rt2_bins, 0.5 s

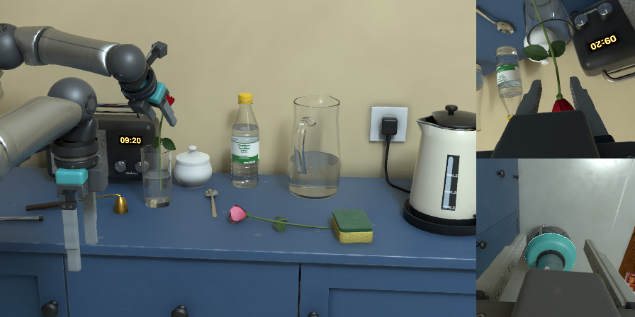R 401 3 127, 0 0 -100, 0 -100 0, 80. L 433 499 192, 12 74 -66, -94 30 15, 38. Camera 716 -982 620, -8 94 -33, 100 8 0

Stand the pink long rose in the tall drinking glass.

0 128 128 128 128 128 128 0 126 93 156 121 122 137 133
